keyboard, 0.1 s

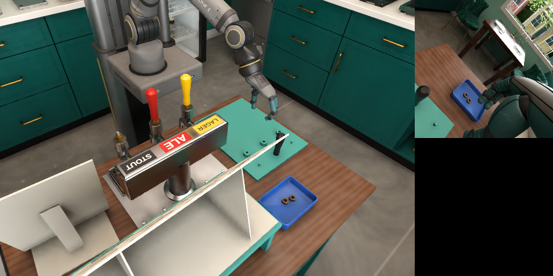R 164 515 631, -2 100 1, 66 2 -75, 43, tips 12 12 104, 20 67 105, 5 68 105. Base. Camera 747, 1 71 71, 100 -2 0

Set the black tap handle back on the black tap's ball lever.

> d16 f15 w7 q2
